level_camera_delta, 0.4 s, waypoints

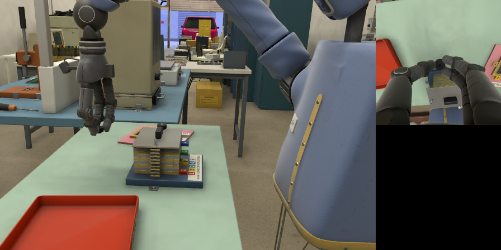R -220 247 797, 1 100 0, 21 0 98, 14, tips 0 -18 176, 15 18 178, -15 18 178. Base. Camera 379, 1 29 96, 100 -3 0

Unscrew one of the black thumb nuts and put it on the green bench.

R456581513500590501486t500506498i500496498m500496499 B500500500
